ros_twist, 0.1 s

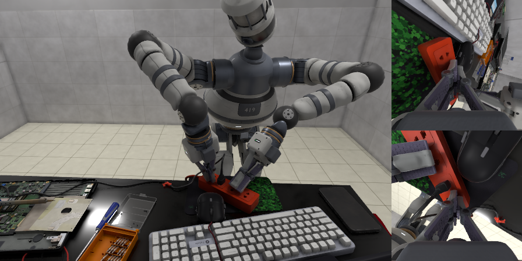R 413 -219 54, -21 20 -96, 31 -91 -26, 0. L 465 -147 59, 39 -66 -64, 32 -56 77, 0. Camera 974 -309 479, -89 9 -44, 10 99 -1

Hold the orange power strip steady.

right_twist: {linear: {x: 0.000, y: 0.000, z: 0.000}, angular: {x: 0.00, y: 0.00, z: 0.00}}
right_gripper: {position: 0.000}
left_twist: {linear: {x: 0.000, y: 0.000, z: 0.000}, angular: {x: 0.00, y: 0.00, z: 0.00}}
left_gripper: {position: 0.001}
